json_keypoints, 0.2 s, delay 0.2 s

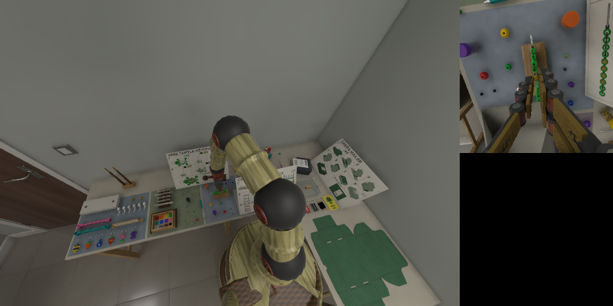R 501 82 118, 0 0 -100, 98 -20 0, 8. Base. Camera 50 168 1110, 58 -21 -79, -33 -94 0
{"arm": {"points": [501.2, 81.2, 238.1, 487.6, 84.3, 118.1, 514.9, 78.7, 118.2]}, "base": [0.0, 0.0, 0.000]}

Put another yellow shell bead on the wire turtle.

{"arm": {"points": [501.7, 81.3, 228.3, 489.3, 84.1, 108.3, 514.5, 78.9, 108.3]}, "base": [0.3, 0.1, 0.000]}
